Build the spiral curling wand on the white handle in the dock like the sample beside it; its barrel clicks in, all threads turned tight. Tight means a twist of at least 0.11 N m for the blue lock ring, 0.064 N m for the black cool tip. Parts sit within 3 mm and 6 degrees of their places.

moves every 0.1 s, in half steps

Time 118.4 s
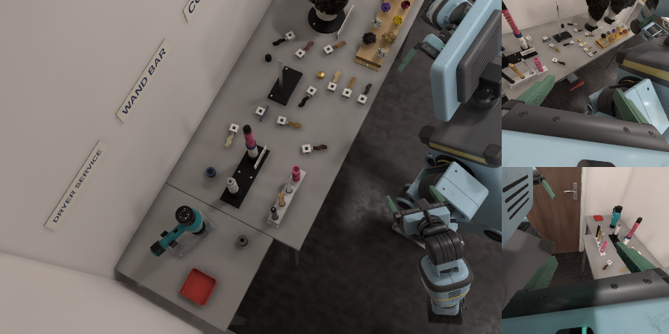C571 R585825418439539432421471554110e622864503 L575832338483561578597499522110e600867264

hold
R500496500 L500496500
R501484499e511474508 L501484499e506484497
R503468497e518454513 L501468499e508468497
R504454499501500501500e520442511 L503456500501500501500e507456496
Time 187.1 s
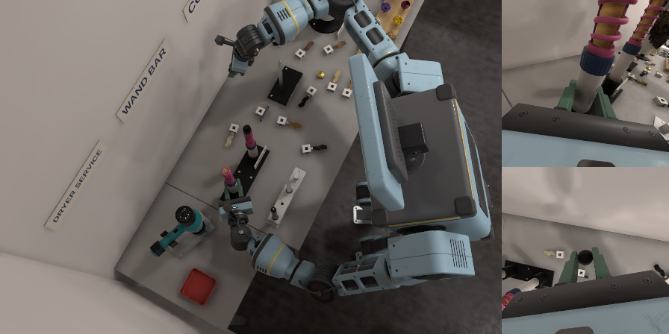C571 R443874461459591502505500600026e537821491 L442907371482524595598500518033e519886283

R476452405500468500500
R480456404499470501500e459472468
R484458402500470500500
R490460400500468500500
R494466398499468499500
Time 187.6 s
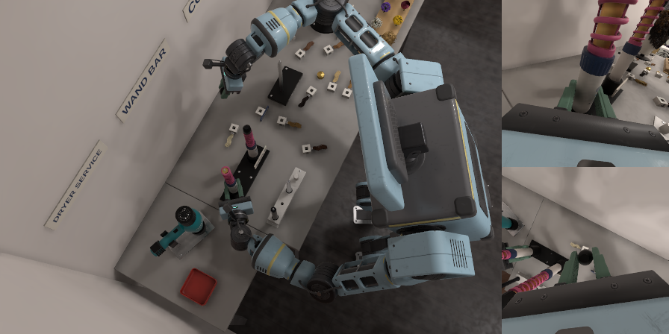C571 R438863434461591491476499597026e526814482 L442907371482524595598500518033e519886283

R497470398497468500500
R500474395499470501500
R505478395500470500500e464478456
R508480395500470500500
R511482395500470500500
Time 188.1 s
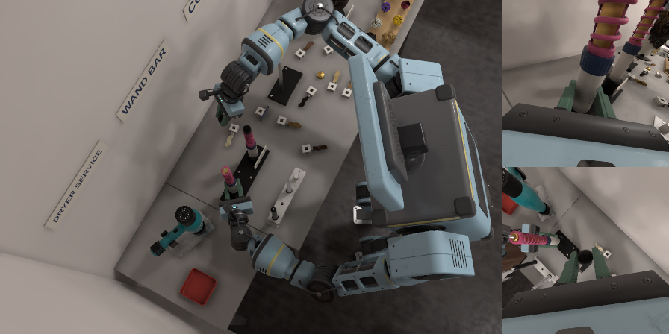C571 R438856406465591480449500586026e516810471 L442907371482524595598500518033e519886283

R515486394499472501500
R519490395499472501500
R521492397500472500500
R519494407499476499500e472488446
R520496421499480499500
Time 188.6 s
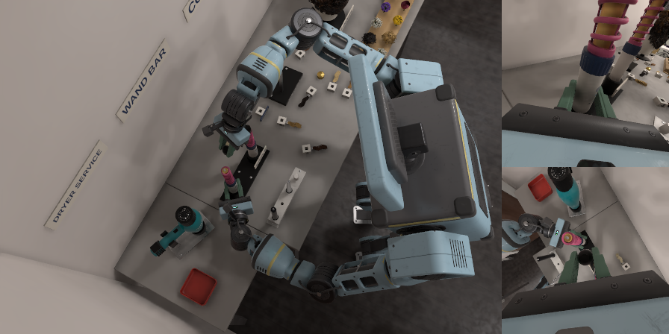C571 R443854379471591472430500571026e507807457 L442907371482524595598500518033e519886283

R514498446500486500500
R508500466500492500500
R504500484499496501500
hold
R501500501500500500500
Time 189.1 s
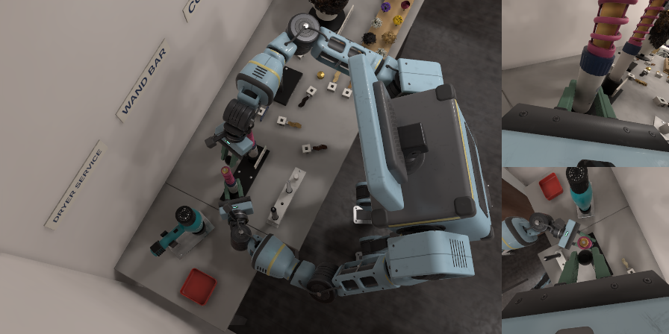C571 R445854372473591470426500567026e504807452 L442907371482524595598500518033e519886283

hold
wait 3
R494500494
R490502487
R486506480
R482508479
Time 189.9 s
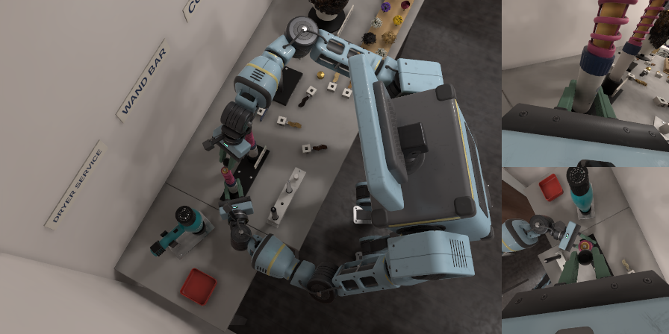C571 R443854370473591470426500567026e503807449 L442907371482524595598500518033e519886283

R484508482
R489506486
R494504492
hold
R500506500
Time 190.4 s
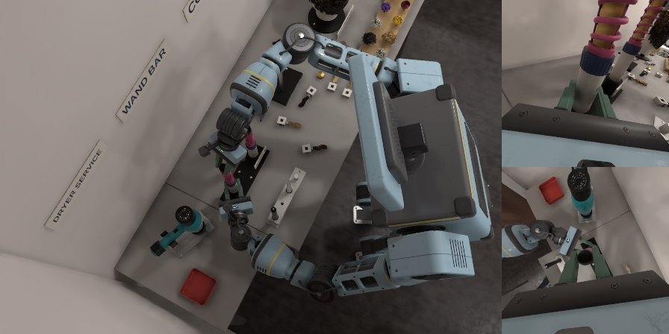C571 R440856366473591470426500567026e501808445 L442907371482524595598500518033e519886283

R501510501
R501510501
R500512500
R500514500
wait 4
R501510501
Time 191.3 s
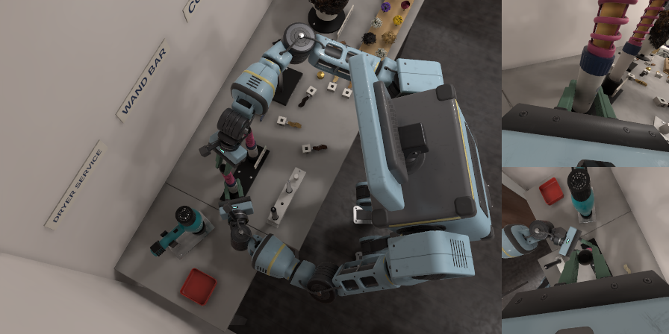C571 R440857366472591469426500567026e501809446 L442907371482524595598500518033e519886283

R501504501
R504492504
R507482510
R516480518
R521490524
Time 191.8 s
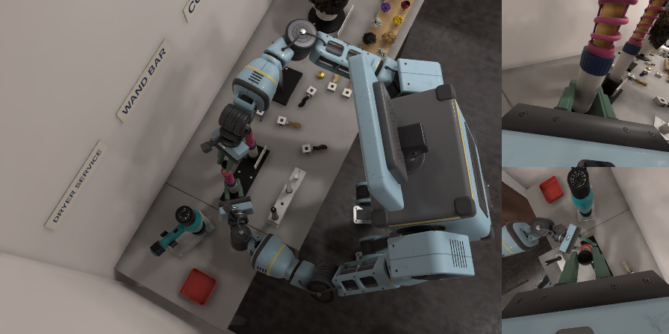C571 R443854369473591470426500567026e502808448 L442907371482524595598500518033e519886283

R518498521
R513500513
R507500507
hold
hold
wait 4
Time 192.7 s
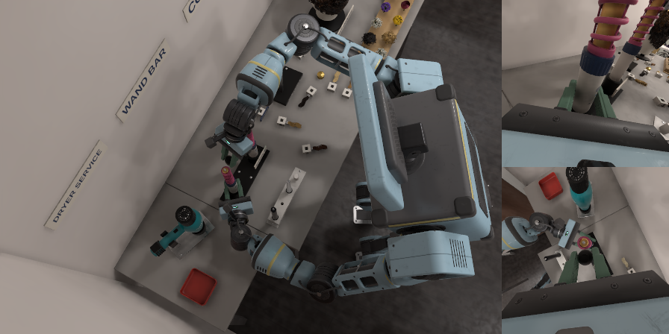C571 R445854372473591470426500567026e504807452 L442907371482524595598500518033e519886283

R496502493
R491504489
R486506483
R482506479
R483506480
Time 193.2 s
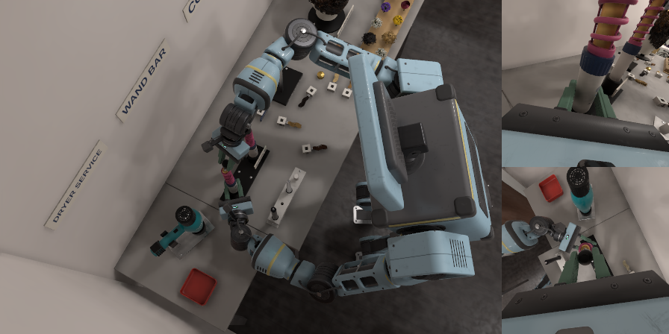C571 R442855369473591470426500567026e502808448 L442907371482524595598500518033e519886283

R489506486
R496504493
R500504497
R500506500
R500510500
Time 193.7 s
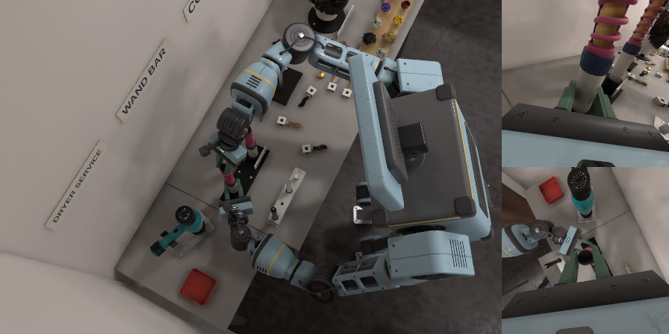C571 R441856367473591470426500567026e501809446 L442907371482524595598500518033e519886283

R500510500
R500510500
R500510500
hold
R500502500
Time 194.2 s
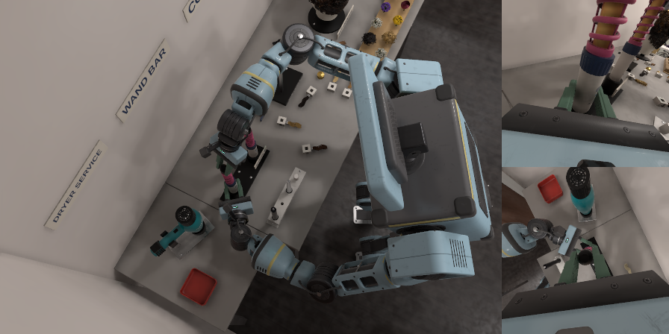C571 R441859367473591470426500567026e501810446 L442907371482524595598500518033e519886283

hold
hold
R500502500500500500514
hold
hold
hold
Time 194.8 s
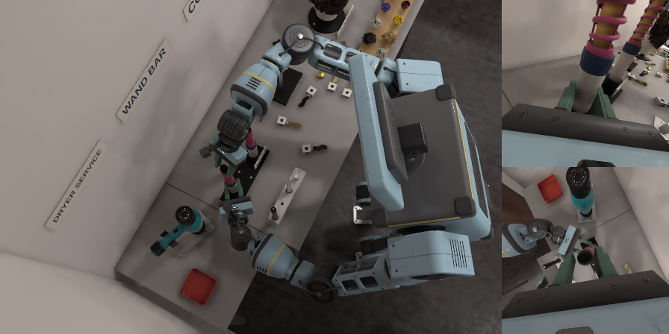C571 R441859367473591470426500567040e501810446 L442907371482524595598500518033e519886283

R500500500503494497500
R501500501510486493500
R503500500514468489500
R503500500516448490500
R501502501516430493500e486502455
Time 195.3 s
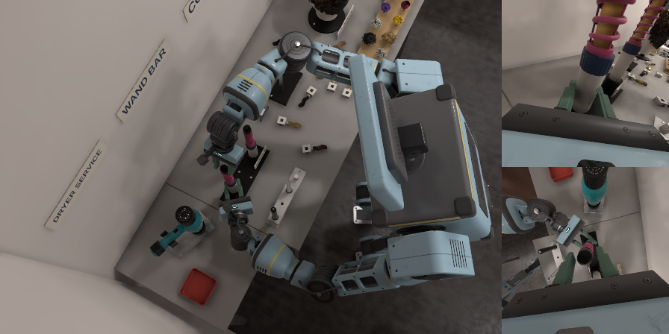C571 R441859367488596475409500542040e499811440 L442907371482524595598500518033e519886283

R503500500517414494500
R503500500518404499500
R503504500517398503500
R500502503517396506500
R500502503517396508500
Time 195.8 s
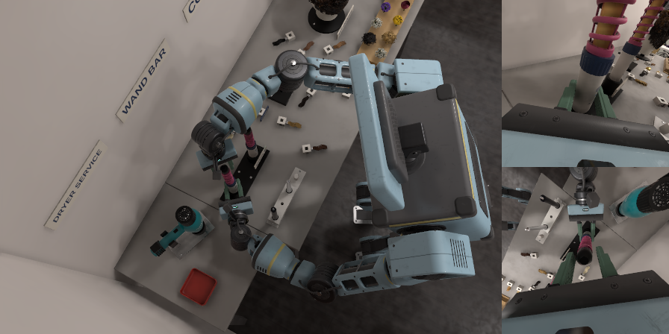C571 R441860367505599491411500454040e496813426 L442907371482524595598500518033e519886283

R501502501513396513500
R501502501509396514500
R500500500506396511500
R500500500503396506500
R500500500499396501500
